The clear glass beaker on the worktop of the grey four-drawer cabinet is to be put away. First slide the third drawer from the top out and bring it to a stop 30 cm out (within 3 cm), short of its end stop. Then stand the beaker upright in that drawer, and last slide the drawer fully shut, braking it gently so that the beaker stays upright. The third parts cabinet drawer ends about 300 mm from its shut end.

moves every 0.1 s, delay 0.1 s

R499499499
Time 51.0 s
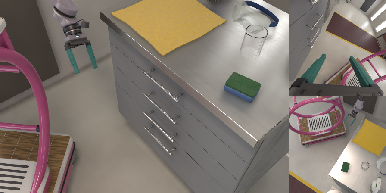C550 R435710466532564431434463435080e369592546

R499501498500500501500
R500504496501500502500
R500511492501501504500
R500518487502501507500
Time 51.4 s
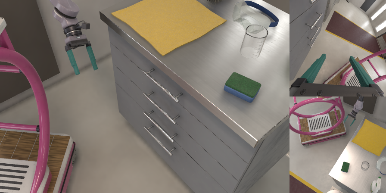C550 R435712465531566431435462434080e370592546

R499525483503501511500
R498531480505502513500
R496536479507503514500
R495538480509503514500
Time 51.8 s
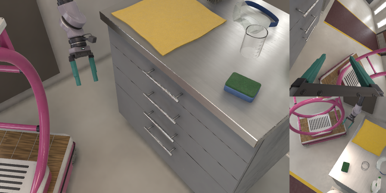C550 R435721459521571433439456434080e388594541

R494537483511502514500
R494536487512502513500
R494534490513503511500
R495533494514503510500
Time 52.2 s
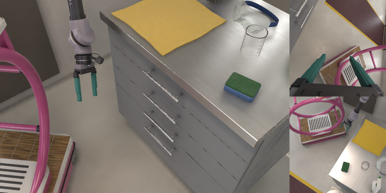C550 R433739452501583445446454429080e415597527

R496531496515503509500
R498529499516504507460
R501526501517504505460
R505523504517504503460
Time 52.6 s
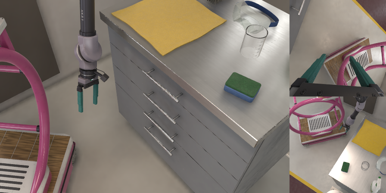C550 R432752451489593464447464423080e437600506

R509520505517504502500
R514517506517504500482
R521513504517505497500
R527510502517505494500
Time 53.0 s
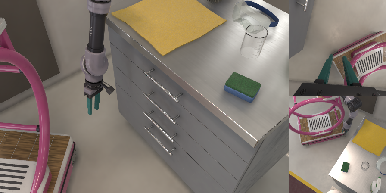C550 R435760453486598484444479420032e452602479

R534507499517506492500
R538503496516506490500e512502424
R541499493515506489500e507502425
R542496490514506488500
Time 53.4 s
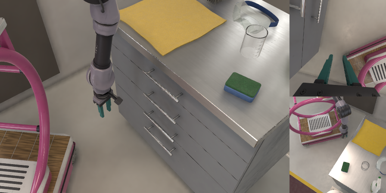C550 R451764452498599510436506423032e459603450

R544493485514507487500
R544491481513507486500
R543487476512507486500
R542484473512507485500e482504428
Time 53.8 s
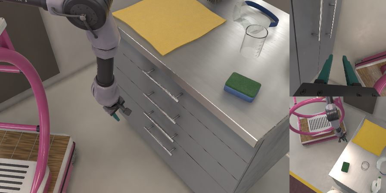C550 R469761446517595527433532433032e459604422

R540482469511507485500e478504430
R536481466509507486500e476505438
R531482468508506487500e478504450
R524483471506505489500e480504460
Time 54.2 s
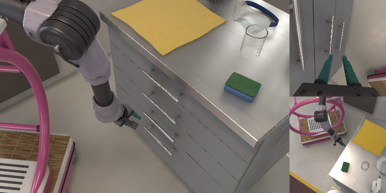C550 R483755435536586536435551444032e451605395

R516487479504503492500
R510490486503502494500
R505495493
R501498497
